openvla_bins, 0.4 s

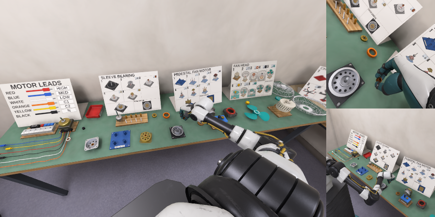R 144 63 818, 0 70 71, -55 -60 58, 9, tips 14 34 125, 24 57 126, 6 59 125, -10 41 60, -21 40 55. Base. Head -34 45. Camera 708, 0 -70 -72

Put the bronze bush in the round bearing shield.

121 136 122 128 109 109 0 128 128 128 128 128 128 128 128 128 128 128 128 128 128 128 128 128 128 128 128
